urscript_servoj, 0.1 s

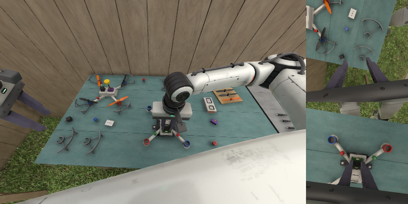R joints 79 39 -90 131 79 -90 -73, 310 -121 65, 0 0 -100, 27 96 0, 25. L joints 92 71 -85 111 93 -97 -44, 410 350 162, 0 0 -100, -100 -10 0, 60. Torso joints 354. Base. Camera 142 -17 514, 58 -14 -80, -23 -97 0
servoj([1.3740, 0.6864, -1.5779, 2.2780, 1.3715, -1.5672, -1.2753]) # right
rq_move(206) # right
servoj([1.6074, 1.2372, -1.4756, 1.9364, 1.6307, -1.6891, -0.7694]) # left
rq_move(135) # left
set_torso([0.354])
set_base([0.000, 0.000, 0.0000])

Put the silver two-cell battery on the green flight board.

servoj([1.4072, 0.7007, -1.5431, 2.2890, 1.4278, -1.5915, -1.2826]) # right
rq_move(192) # right
servoj([1.5896, 1.2009, -1.4786, 1.9530, 1.6200, -1.6719, -0.7614]) # left
rq_move(155) # left
set_base([0.000, 0.000, -0.0004])
